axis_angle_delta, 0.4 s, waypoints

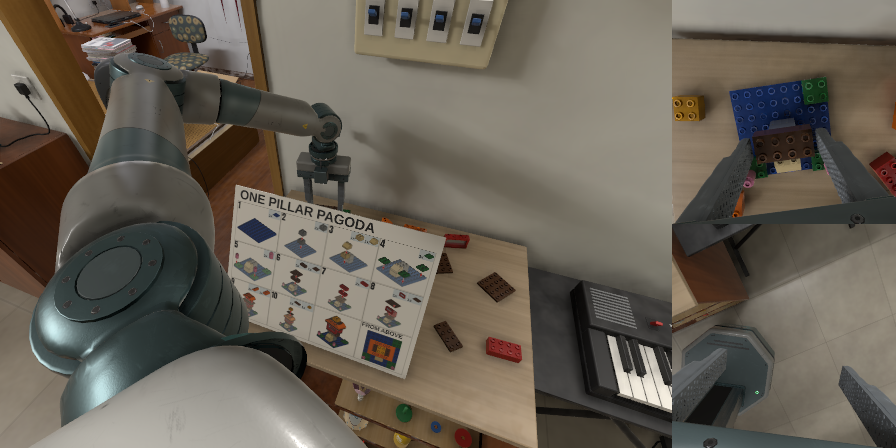R 432 -292 1104, 0 0 -100, 0 -100 0, 128. L 487 615 865, 0 0 -100, 67 -74 0, 72. Base. Head 52 45. Camera 105 67 1475, 43 56 -71, 79 -61 0

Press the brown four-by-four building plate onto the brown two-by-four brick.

right position: -0.1 -0.1 0.0; rotation: 0.94 -0.33 -0.05 0.1
left position: 2.7 -5.8 4.1; rotation: -0.02 -0.05 1.00 3.4
base: 0.0 0.0 0.0
head: -0.1 0.0
